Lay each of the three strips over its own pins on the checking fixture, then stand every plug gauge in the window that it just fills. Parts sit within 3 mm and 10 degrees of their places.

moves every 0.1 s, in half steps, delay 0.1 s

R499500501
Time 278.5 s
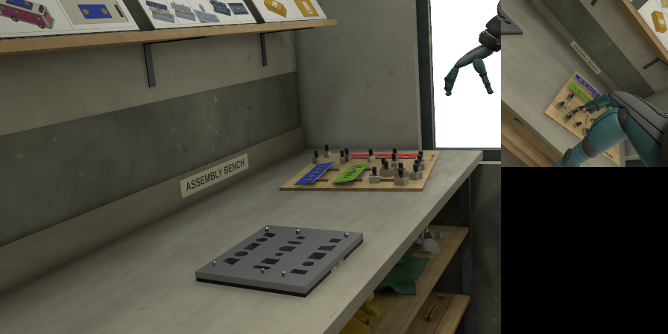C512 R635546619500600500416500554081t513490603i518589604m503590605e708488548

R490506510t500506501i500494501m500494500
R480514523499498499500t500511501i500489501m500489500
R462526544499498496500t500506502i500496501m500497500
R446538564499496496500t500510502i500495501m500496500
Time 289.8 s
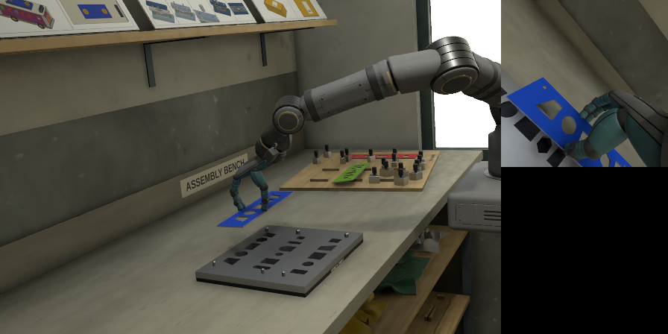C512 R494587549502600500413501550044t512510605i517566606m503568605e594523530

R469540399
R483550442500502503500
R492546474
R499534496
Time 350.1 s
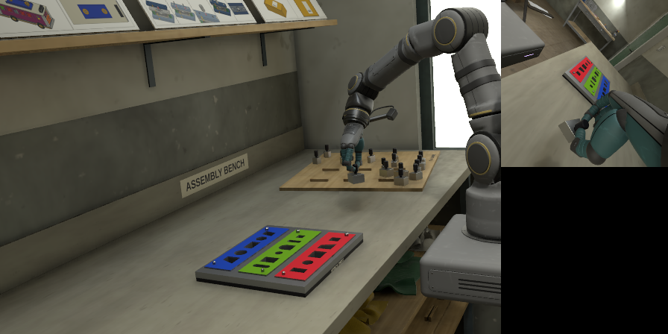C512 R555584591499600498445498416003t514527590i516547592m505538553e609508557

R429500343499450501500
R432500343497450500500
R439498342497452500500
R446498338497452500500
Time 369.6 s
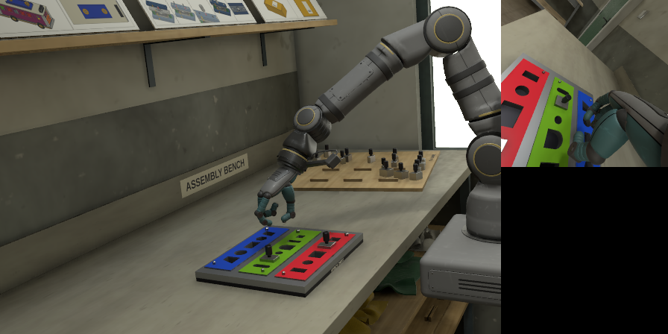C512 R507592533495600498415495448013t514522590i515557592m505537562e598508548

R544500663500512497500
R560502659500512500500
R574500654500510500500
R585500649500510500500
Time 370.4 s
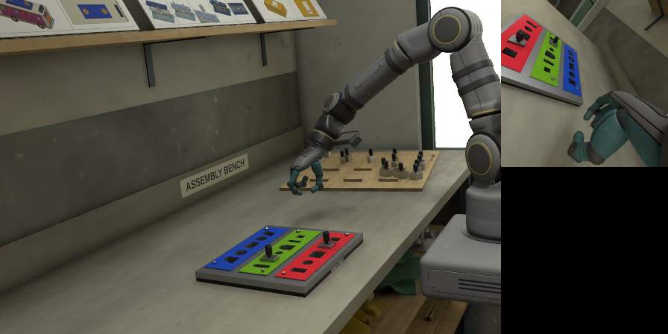C512 R528592584496600499409496459013t514522590i515557592m505537562e607508557

R633502608500510500500
R640500599501512499500
R644500592500512497500
R647500583500514497500
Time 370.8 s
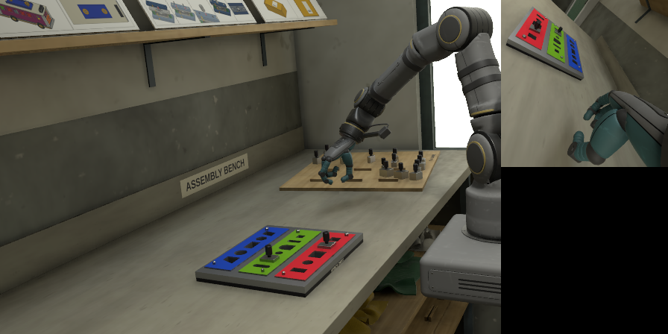C512 R546592600495600499407495463013t514522590i515557592m505537562e612508559

R650500580500514497500
R647502583500514497500
R640502593499514499500
R630502608499514499500
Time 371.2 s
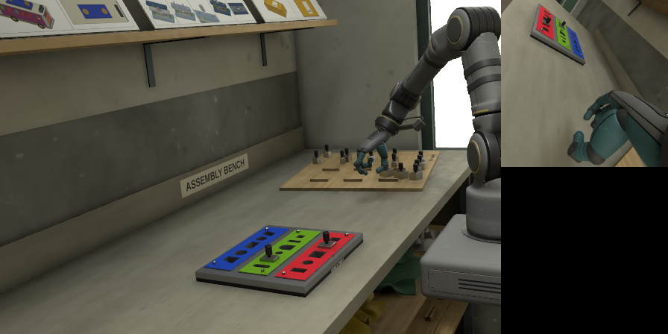C512 R573592616496600500404496472013t514522590i515557592m505537562e617508561

R621502619499514499500
R610502619500512497500
R597502615500512497500
R579502596501510499500
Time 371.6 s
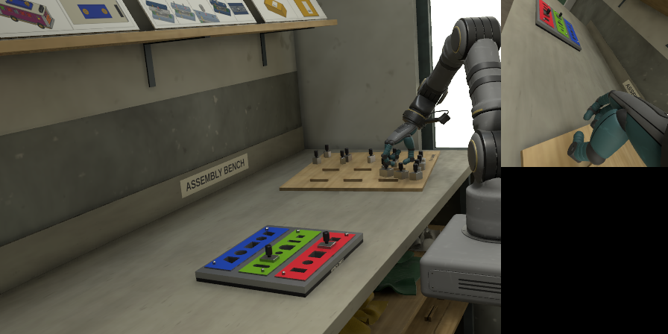C512 R594593634496600499402496479013t514522590i515557592m505537562e622514572

R561502577501508499500
R539500552
R519500529
hold
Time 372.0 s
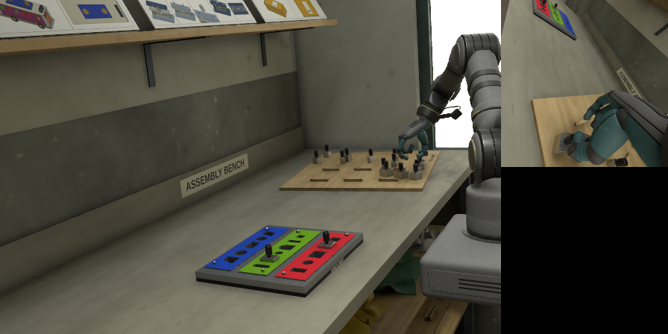C512 R605593647497600499401497483013t514522590i515557592m505537562e626523582

R500500503
hold
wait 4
R496500499
hold
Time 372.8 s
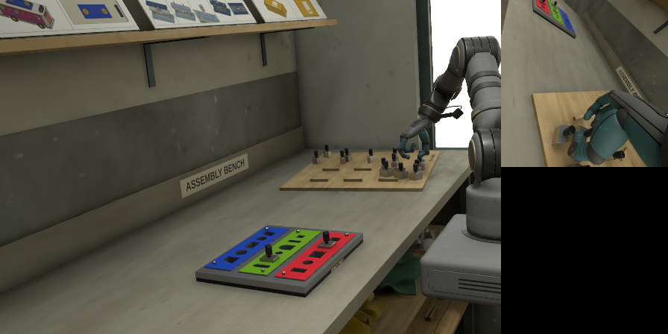C512 R606593649497600499401497484013t514522590i515557592m505537562e626524583

hold
hold
R500502500
R501516499
R501532499500502500500
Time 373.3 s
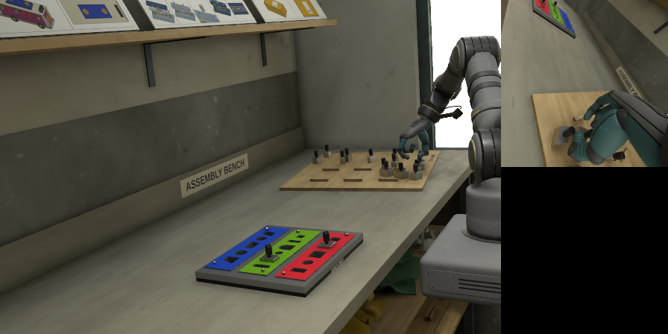C512 R606593649497600499401497484013t514522590i515557592m505537562e626524583

R501542499
R501540499
R500528500
hold
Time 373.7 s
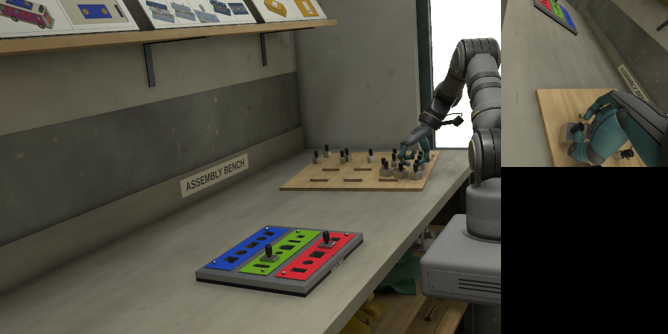C512 R607599649497600499401497485013t514522590i515557592m505537562e627525584

hold
hold
R499500499
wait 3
Rt500505500i500495500
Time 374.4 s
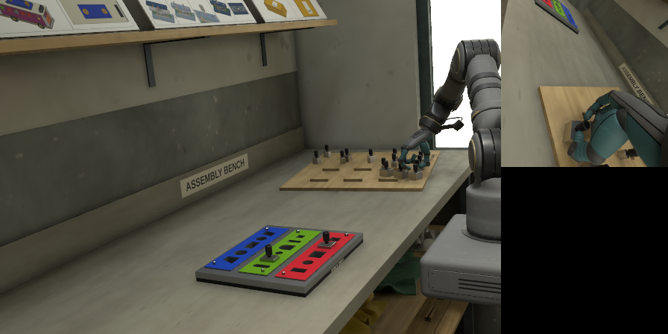C512 R606601649497600499401497485013t514522590i515557592m505537562e627525584

hold
Ri500495500
Ri500495500
Rt500497500i501495500
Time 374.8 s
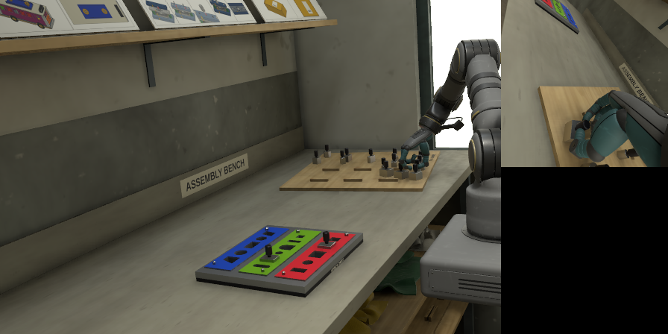C512 R607601649497600499401497485006t514526591i515553592m505537562e627525584

Rt500496500i501495500
Rt500498500i500499500
Rt500502499i500498498m500500499
Rt501507498i501496497m500500497
Rt501507498i501494497
R499488501t501506498m500500497
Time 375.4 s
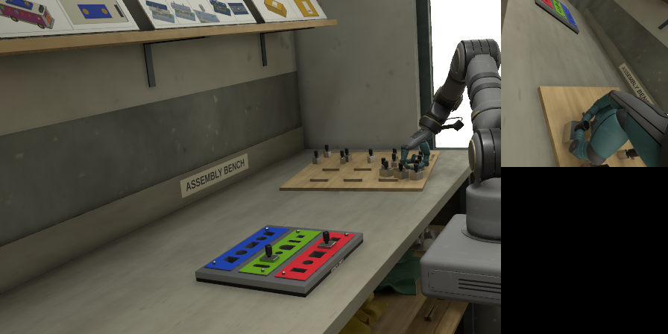C512 R606601649497600499401497485005t514525590i515548591m505537562e627525584

R499468501t501506498m500500497
R494440497i501494498
R487414490500504500500i501494497m500500497
R465410470500512500500
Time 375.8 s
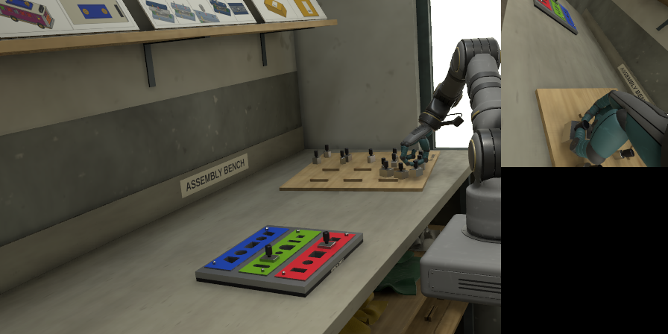C512 R606597649497600499401497485003t515526590i515547591m505537558e626524583

R433430439500526500500
R401460418500536500500t500506497m500500498
R377482410500546500500
R363494421499548501500
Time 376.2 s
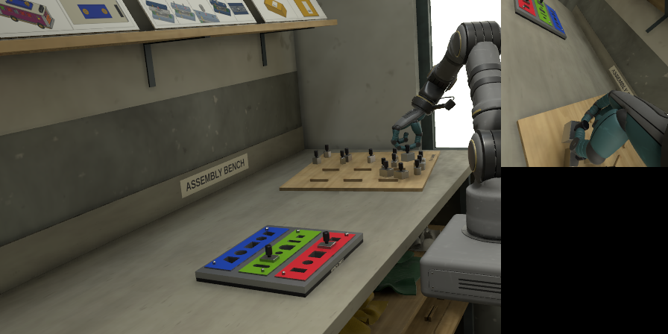C512 R598585641497600500400497496003t515526590i515547592m506537555e623514571

R352498440499550501500m500501498
R345500455499548501500
R342498463500546500500
R342498463500542500500
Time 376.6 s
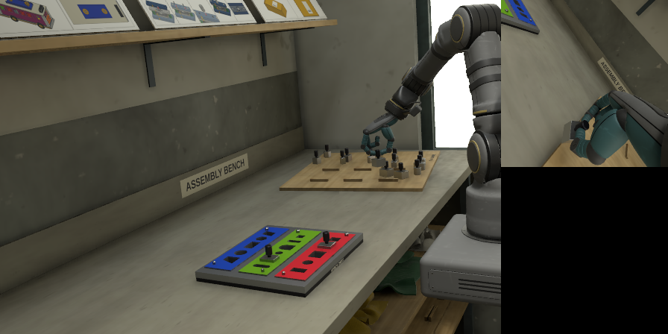C512 R578584631497600501402497520003t514526590i515547592m506537554e617507557

R344498456500538500500
R348498444501536501500
R353498431501534501500
R360498416501532501500
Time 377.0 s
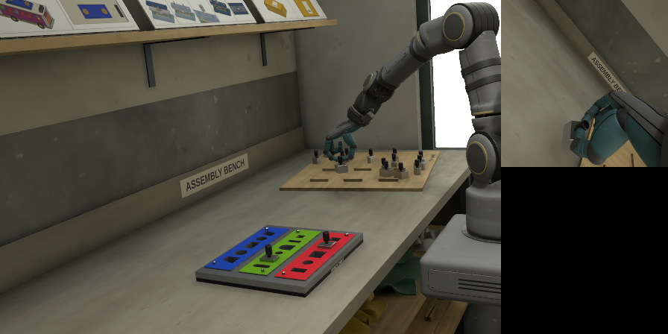C512 R552584625498600500410498543003t514526590i515547592m506538553e612506553

R369498402501532501500
R380498388501532501500
R395496377501532501500
R409496366501534501500
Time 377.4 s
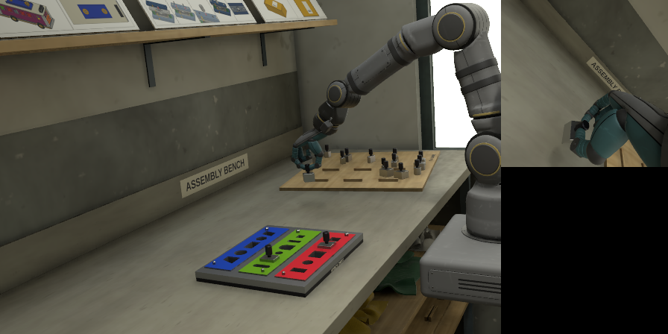C512 R528584608499600501420498560003t514526590i515547592m506538553e606506548

R422496359501536501500
R443498352501538501500
R466498347501542501500
R474498347500546503500
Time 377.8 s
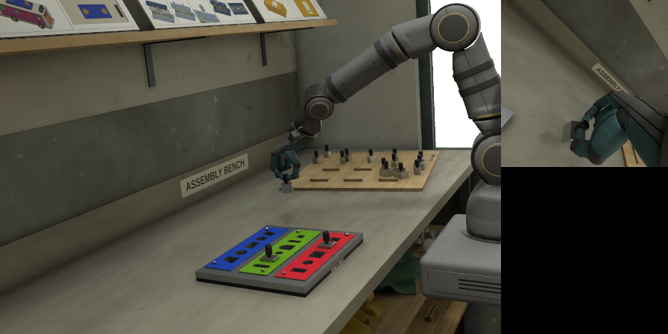C512 R515584589499600502431498572003t514526590i515547591m506538553e601506542

R460496352500550503500
R446512375500546500500
R442538406500538500500
R454556441500524500500
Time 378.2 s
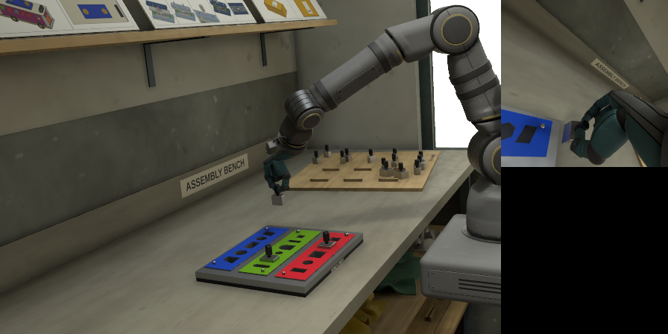C512 R508584561498600503455497589003t514526590i515547591m506538553e595508536

R475560471
R490548490
R499532499
R501516501
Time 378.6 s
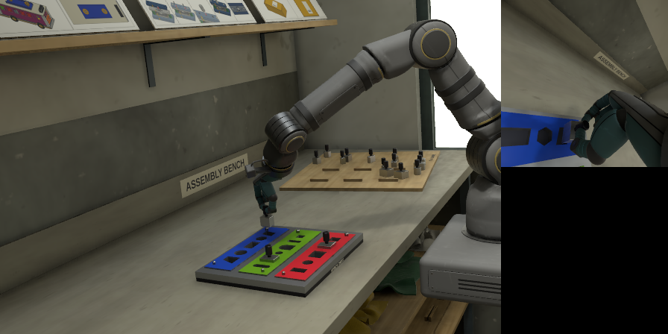C512 R502592554499600503464497593003t514526590i515547591m506538553e585513534

hold
R501502501
R500500503500502500500
hold
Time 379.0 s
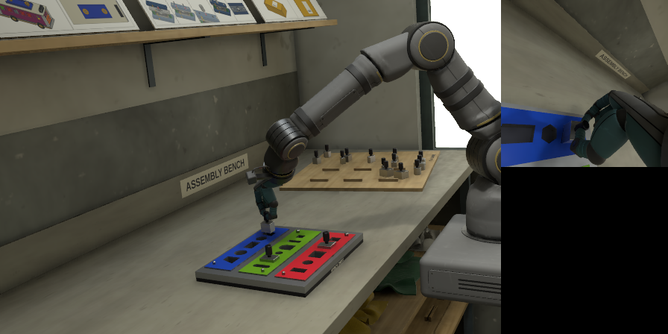C512 R502596554499600503464497593003t514526590i515547592m506538553e584513534

hold
hold
R501500504501502501500
R503502509503502503500
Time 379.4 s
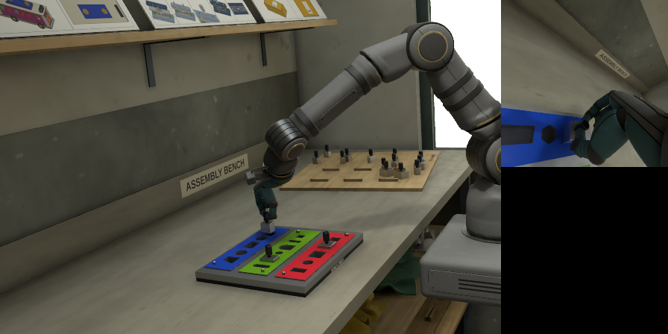C512 R502596554499600503465497594003t514526590i515547592m506538553e584513534

R503504509
hold
R501502504
R500504503
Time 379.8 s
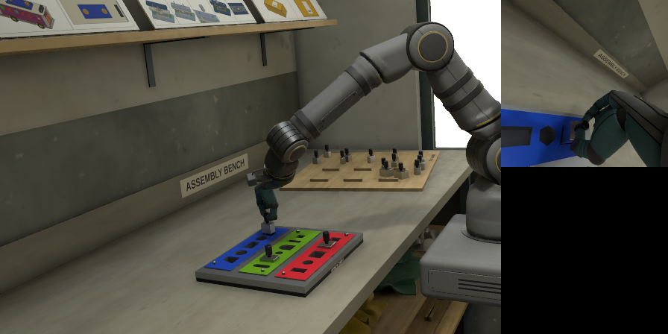C512 R502596555498600504466495594003t514526590i515547592m506538553e584513534

R500506503
R501506501
R501508501
R501510501
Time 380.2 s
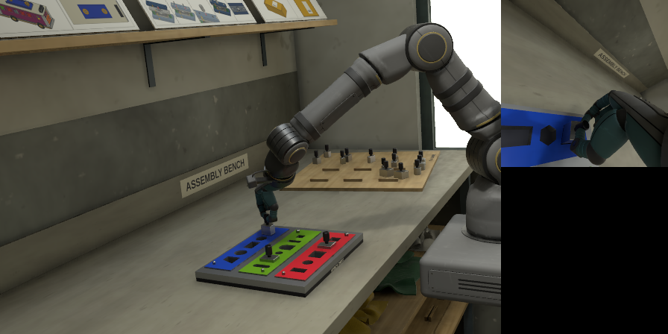C512 R502597555498600504466495594003t514526590i515547592m506538553e584514534

R500512500
R500512500
R500512500
R501512501
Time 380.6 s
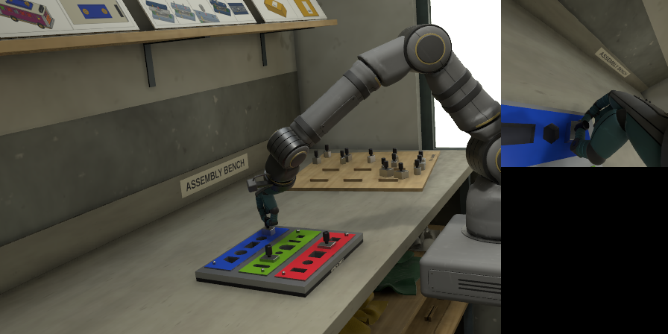C512 R502600555498600504466495594003t514526590i515547592m506538553e583514533

hold
hold
hold
hold
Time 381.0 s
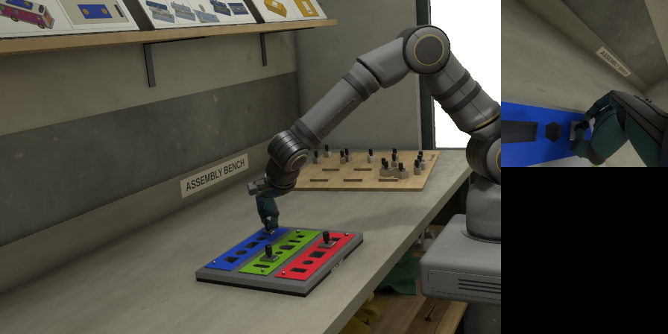C512 R502601555498600504466495594003t514526590i515547591m506538553e582514533

hold
R500500503
R503500503
hold
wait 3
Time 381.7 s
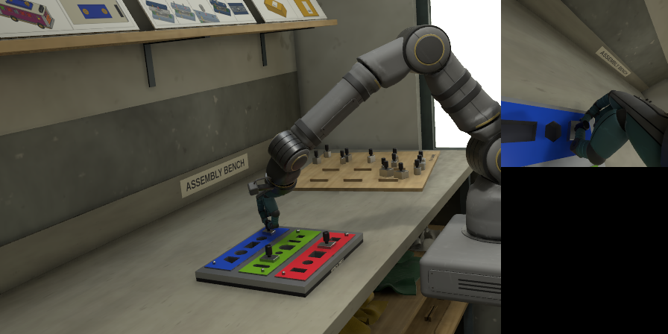C512 R503601555498600504466495594003t514526590i515547591m506538553e582514533

Rt501503499i501497498
Rt500500501i500499500
Rt500499500i500501500
Rt500498500i500502500
Rt500497500i500502500
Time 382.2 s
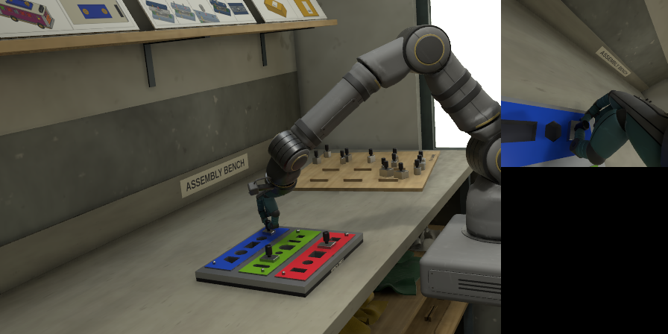C512 R503601555498600504466495594005t515525591i515548592m506538553e582514533

Rt499497500i499503500
Rt499494501i499508500m500499503
Rt500497500m500500505
Rt500500499m500500505
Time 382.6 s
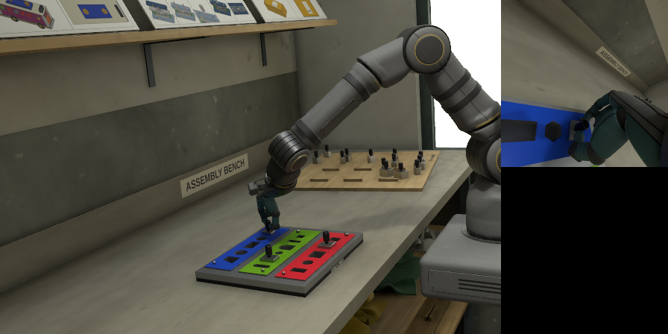C512 R503601555498600504466495594010t514522591i515552592m506538553e582514533

Rm500500505
R500488503t500502500m500500504
R500468503m500499504
R512452516
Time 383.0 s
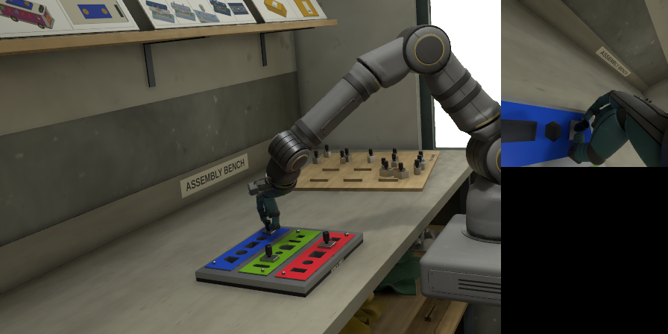C512 R503601555498600504466495594013t514521590i514557592m506537560e582514533

R538446539
R560458573
R572474609
R568490637499502499500
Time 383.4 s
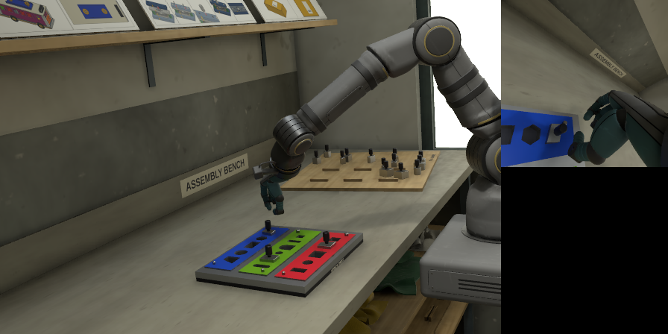C512 R507593560497600504466495594012t514522591i514557592m506536562e589510535

R557498654
R550500661
R552500661
R562500657
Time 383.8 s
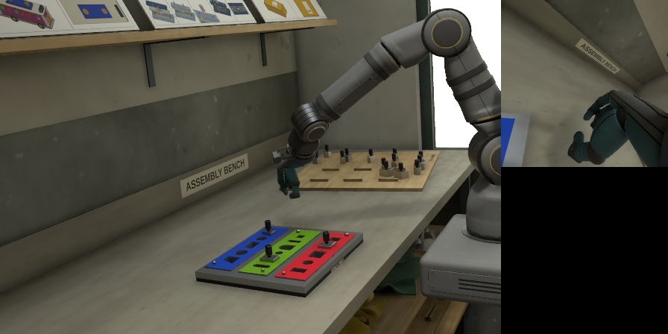C512 R517592583498600504466496594012t514522591i514557592m506536562e595508540

R575500653500500500500
R587500647
R595500642
R604500633
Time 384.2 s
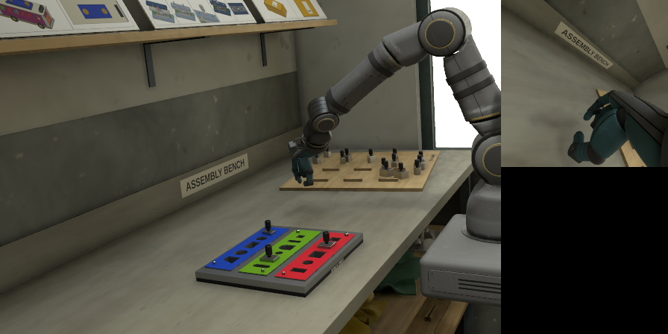C512 R526592605498600503466496594012t514522591i514557592m506536562e598508546

R614500626
R623500618
R630500608500502500500
R638500597
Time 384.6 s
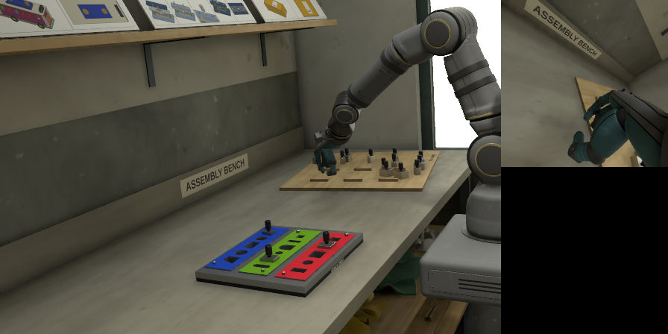C512 R546592629498600503466496594012t514522591i514557592m506536562e602508551

R646500587
R651500576
R656500566
R660500556
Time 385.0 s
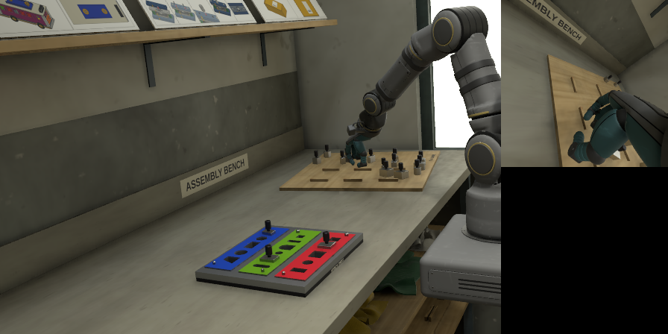C512 R566593642498600503467497594012t514522591i514557592m506536562e609508557

R663500545499500499500
R655498545
R636498555
R609500561
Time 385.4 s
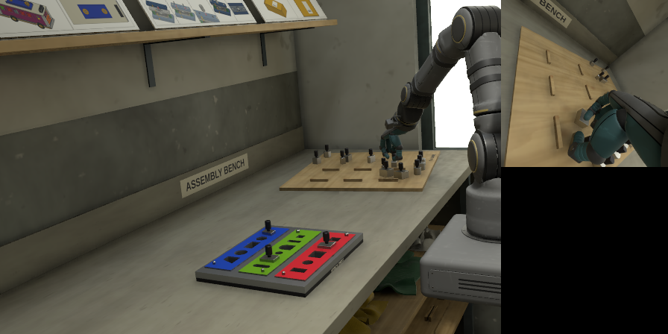C512 R595593652498600502467497594012t514522591i514557592m506536562e620508560

R581502558
R553502543
R528500526
hold
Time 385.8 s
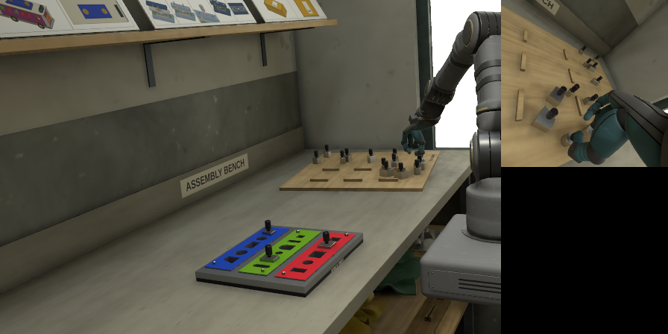C512 R610593661499600502467498594012t514522591i514557592m506536562e627512567

R503500503
hold
hold
hold
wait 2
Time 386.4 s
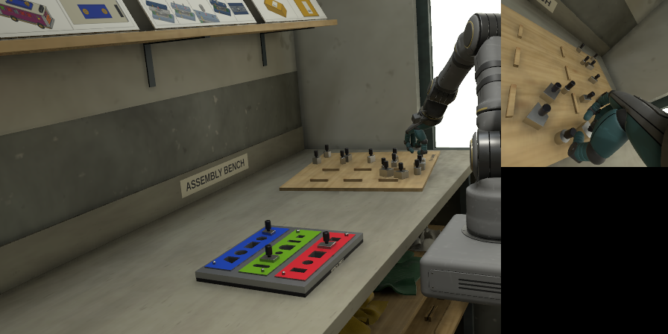C512 R612593663499600502467498594012t514522591i514557592m506536562e627512568

R497498500
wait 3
R500510500
R501522499501500499500
R504534499
R503538497
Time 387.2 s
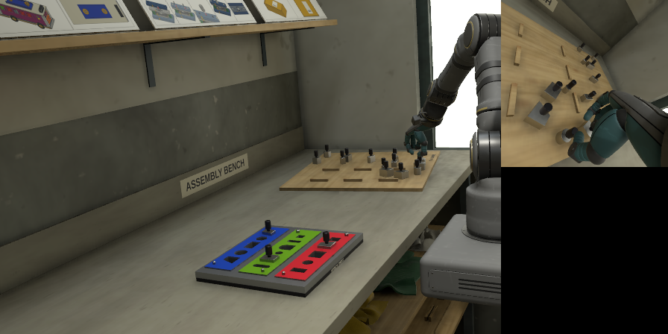C512 R612594662499600502467497594012t514522591i514557592m506536562e627512568

R501534499
R500526500
R499516501
hold
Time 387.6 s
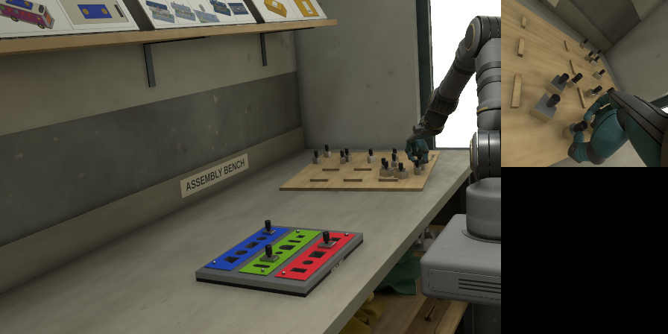C512 R612600662499600503467497594012t514522591i514557592m506536562e629514570

hold
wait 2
Rt501505500i501495500
hold
Ri500495500
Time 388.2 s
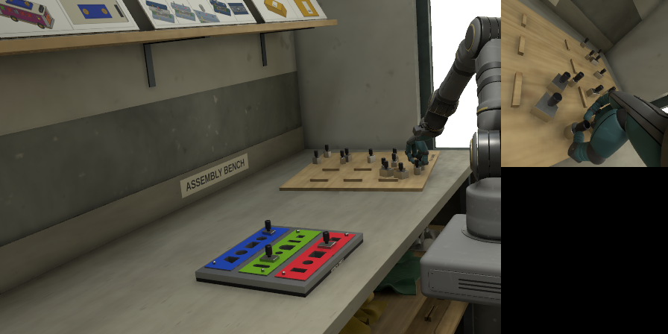C512 R612601662499600503467497594011t514522591i515556592m506536562e629514570

Ri500495500
Ri500495500
Rt500501500i501495500
Rt500498499i500499499
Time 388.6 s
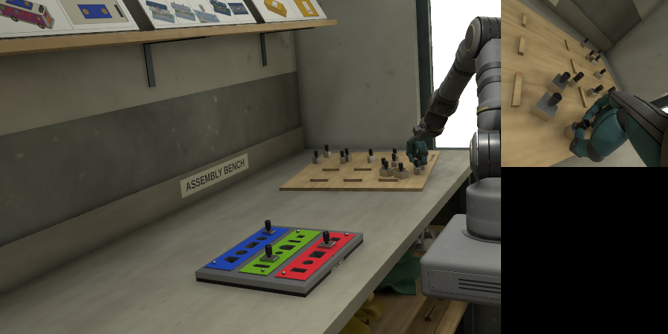C512 R612601662499600503467497594004t515526591i515551592m506536562e629514570

Rt500501498i500498498m500500499
Rt500504497i500496497m500500497
Rt501506498i501495498
R500488500i501496498m500500497
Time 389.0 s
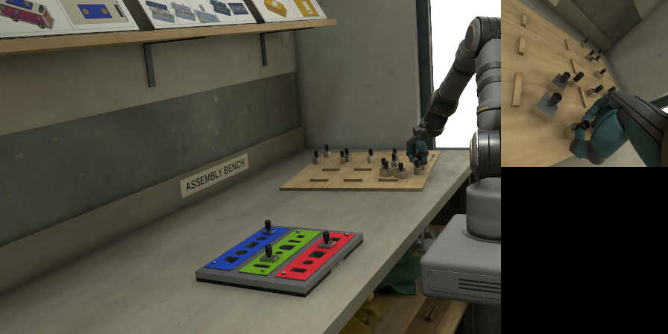C512 R612601662499600503467497594004t515526590i515548591m506536561e629514570

R500468500t501506498i501495498m500500497
R496440496
R489412486t500506498i501494498m500500497
R470410463
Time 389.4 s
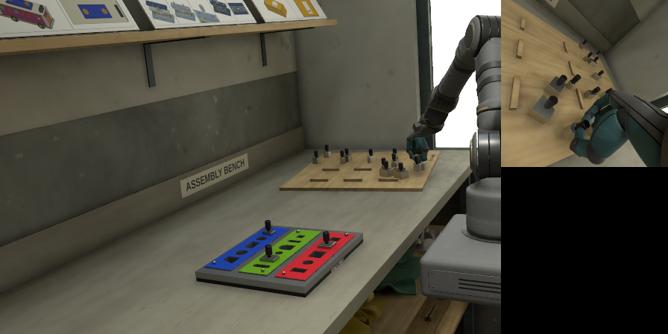C512 R612597662499600503467497594003t515527590i516548591m506537557e628513569

R440430433
R404462423i501494497m500500498
R371484444
R352496465
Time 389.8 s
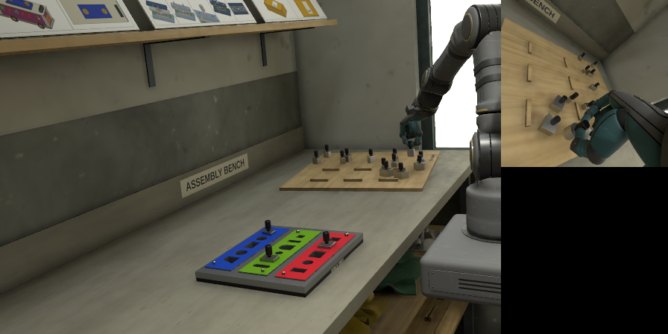C512 R604585654499600503467497594003t515527590i516548592m506537555e622507557

R342498469m500501499
R342498458
R345498444
R350500431
